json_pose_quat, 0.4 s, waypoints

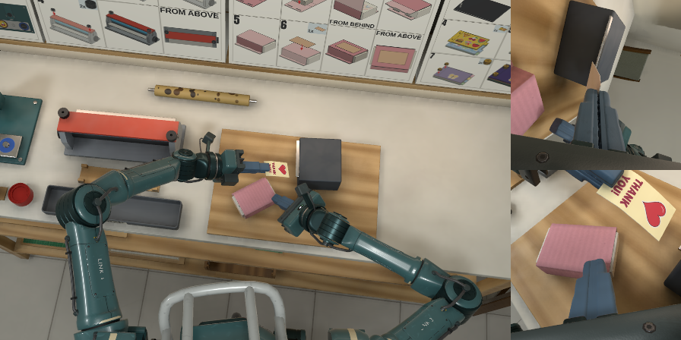R 474 -82 76, 49 59 -64, 77 -64 0, 0. L 542 -44 120, 13 -92 -37, 6 -37 93, 0. Base. Camera 46 -39 1496, 34 1 -94, 4 -100 0
{"right": {"position": [0.474, -0.082, 0.076], "rotation": [0.181, -0.819, -0.384, -0.387], "gripper": 0.000}, "left": {"position": [0.542, -0.044, 0.120], "rotation": [0.558, 0.827, 0.061, 0.039], "gripper": 0.000}, "base": [0.000, 0.000, 0.000]}

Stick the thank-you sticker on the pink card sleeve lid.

{"left": {"position": [0.488, 0.001, 0.104], "rotation": [0.551, 0.816, 0.146, 0.095]}}
